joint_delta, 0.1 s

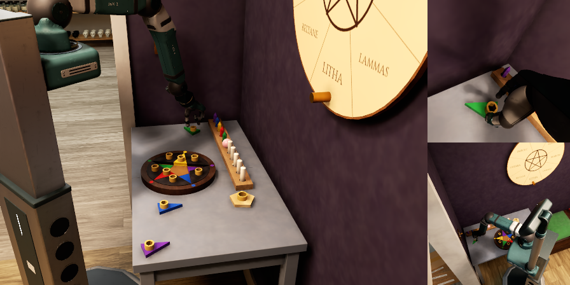R joints 1 86 78 -20 22, 648 21 47, 1 23 -97, 95 -31 -6, 23, tips 15 20 124, 15 74 126, 6 43 74. Torso joints 895. Base. Camera -519 -1061 782, 68 57 -46, 64 -77 1

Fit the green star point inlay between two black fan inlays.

R500525477497500498t500503500i500496499m500500500 B500500500
